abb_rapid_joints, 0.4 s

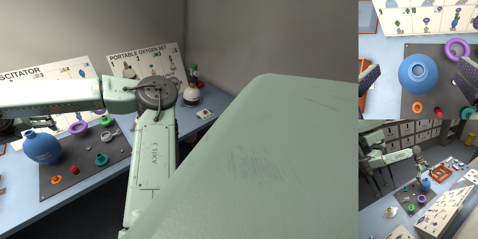R joints 61 106 -77 112 -104 84 73, 798 -63 155, 56 -18 -81, -33 -95 -1, 120. Torso joints 586. Base. Camera 204 -69 516, 43 -61 -67, -82 -57 0
MoveAbsJ [61.2,105.9,-76.7,111.7,-104.5,84.3,72.7], vmax, fine, tool0;
g_MoveTo 119.7;
Set_torso [585.8];
Set_base [0.0,0.0,0.0];

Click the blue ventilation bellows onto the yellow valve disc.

MoveAbsJ [61.4,101.7,-83.2,115.3,-111.3,80.9,76.5], vmax, fine, tool0;
